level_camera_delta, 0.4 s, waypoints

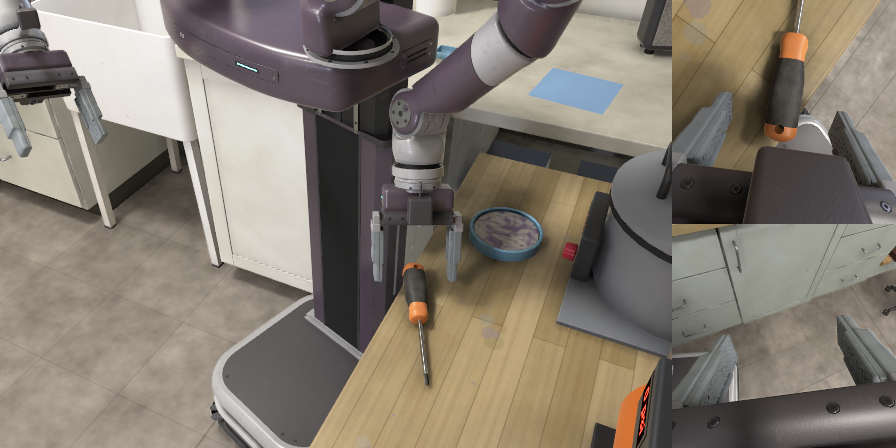R -382 437 724, 42 64 -64, -67 -25 -70, 94. L 102 612 637, -1 91 -42, -100 -1 1, 94. Camera 1501, -1 63 77, 100 2 0

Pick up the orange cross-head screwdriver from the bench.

R500500500500500500500 L500506500500500500460
